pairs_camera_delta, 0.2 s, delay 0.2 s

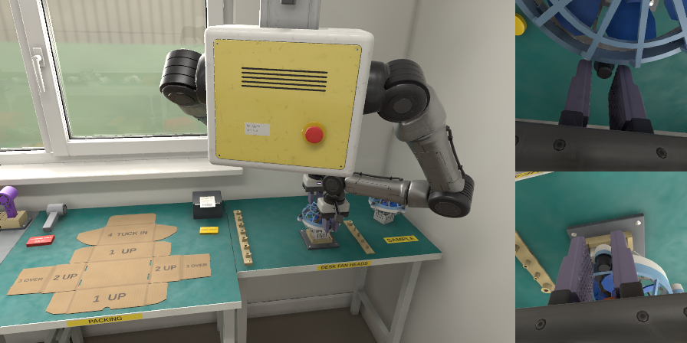R 249 190 1196, -3 91 41, -99 3 -15, 20. L 223 112 1363, -3 91 41, -99 3 -14, 19. Base. Camera 1540, 3 -91 -41

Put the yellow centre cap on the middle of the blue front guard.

R: position x=+2 y=-16 z=-7 grip=+1 | L: position x=-2 y=-13 z=-6 grip=+7 | base forward=+0 left=+0 turn_left=+0.0
